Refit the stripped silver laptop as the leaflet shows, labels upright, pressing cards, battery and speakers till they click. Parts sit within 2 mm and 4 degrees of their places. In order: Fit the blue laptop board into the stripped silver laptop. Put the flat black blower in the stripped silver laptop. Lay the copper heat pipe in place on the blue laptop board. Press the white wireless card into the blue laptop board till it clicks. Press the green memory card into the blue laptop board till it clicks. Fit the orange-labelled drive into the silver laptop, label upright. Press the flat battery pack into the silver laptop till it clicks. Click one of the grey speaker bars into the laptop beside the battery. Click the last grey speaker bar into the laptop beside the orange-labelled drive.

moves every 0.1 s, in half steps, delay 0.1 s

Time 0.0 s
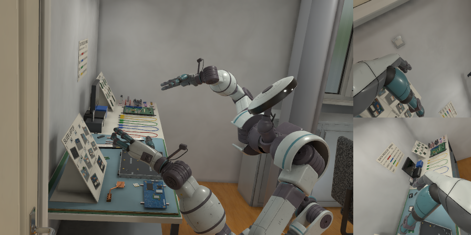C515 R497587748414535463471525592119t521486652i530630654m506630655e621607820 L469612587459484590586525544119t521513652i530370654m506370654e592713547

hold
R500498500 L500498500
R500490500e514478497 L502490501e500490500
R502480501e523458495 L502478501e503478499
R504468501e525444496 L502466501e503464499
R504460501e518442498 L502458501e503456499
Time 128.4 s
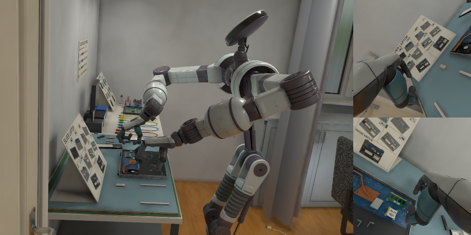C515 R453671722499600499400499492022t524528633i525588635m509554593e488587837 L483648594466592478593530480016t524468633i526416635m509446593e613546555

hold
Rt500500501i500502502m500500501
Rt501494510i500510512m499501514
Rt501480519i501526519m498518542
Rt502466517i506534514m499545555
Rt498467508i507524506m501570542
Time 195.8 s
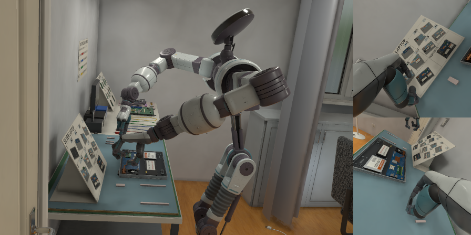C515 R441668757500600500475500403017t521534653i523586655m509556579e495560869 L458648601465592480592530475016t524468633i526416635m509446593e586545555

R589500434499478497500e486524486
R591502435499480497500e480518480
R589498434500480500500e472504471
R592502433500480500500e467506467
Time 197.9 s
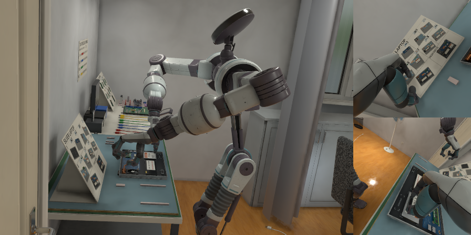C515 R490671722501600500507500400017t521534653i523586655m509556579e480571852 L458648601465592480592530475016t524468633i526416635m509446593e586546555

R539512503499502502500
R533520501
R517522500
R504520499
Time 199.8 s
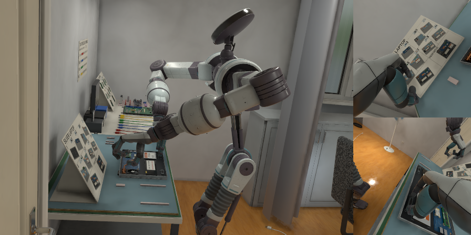C515 R497677722500600499506499400017t520534653i523586655m509556579e482580853 L458648601465592480592530475016t524468633i526416635m509446593e586546555

hold
R502508501
R502510501
R500514500
R500516500
R500518500
hold
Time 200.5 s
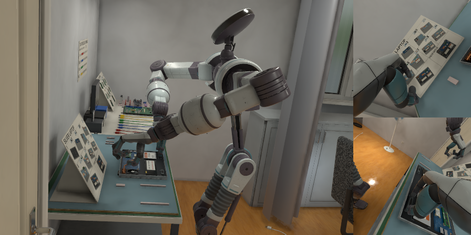C515 R497678722500600499506499400017t520534653i523586655m509556579e482580853 L458648601465592480592530475016t524468633i526416635m509446593e586546555

R500518500
hold
R499512502
R499506502
R500502500
R500498500
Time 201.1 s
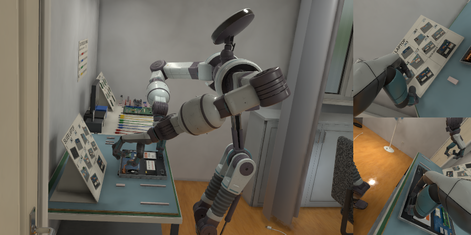C515 R497678722500600499506499400017t520534653i523586655m509556579e482581853 L458648601465592480592530475016t524468633i526416635m509446593e586546555

R502496501
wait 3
R502500501
Re496494499
Rt503515495i502486496m500499503
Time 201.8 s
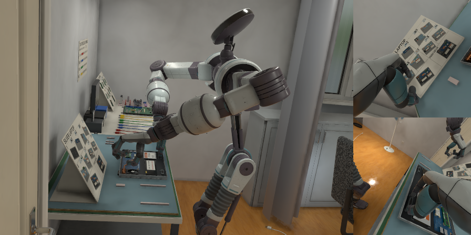C515 R497677722500600499506499400017t520534653i523586655m509556579e482580853 L458647601465592480592530475016t524468633i526416635m509446593e586545555

Rt502501499i500496499m500500507
Rt501492500i499504500m500499512
Rt501490500i499505500m500499510
Ri499506500m500499505
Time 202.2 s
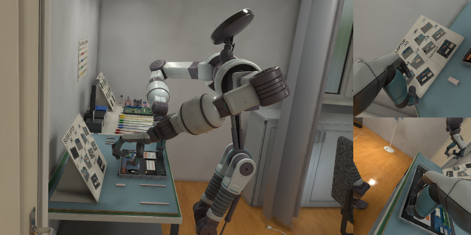C515 R497677722500600499506499400018t521533653i522587655m509555586e482580853 L458647601465592480592530475016t524468633i526416635m509446593e586545555

Ri499502500m500500503
R498502499t500499500
Ri500499500
R500496500
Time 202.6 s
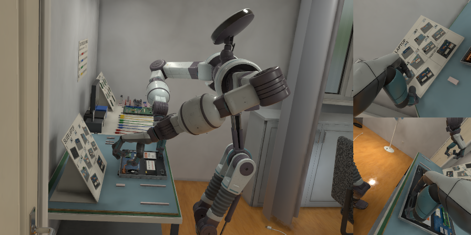C515 R497677722500600499506499400029t521524653i522592655m509554593e482580853 L458647601465592480592530475016t524468633i526416635m509446593e586545555

R500490500
R500482500
R498476499
R487464500
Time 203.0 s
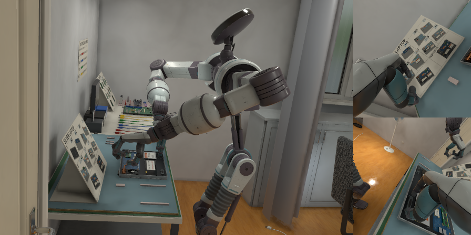C515 R497676722500600499506499400028t521524653i522592655m509554593e482579853 L458647601465592480592530475016t524468633i526416635m509446593e586545555

R475456499
R463458497
R461468497
R469482497
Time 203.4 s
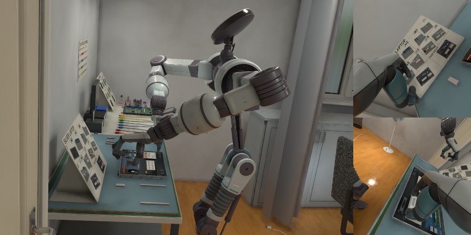C515 R493668722500600499506499400028t521524653i522592655m509554593e481572854 L458647601465592480592530475016t524468633i526416635m509446593e586545555

R479488499e495478496
R492496499e497488497
Re498492499
hold
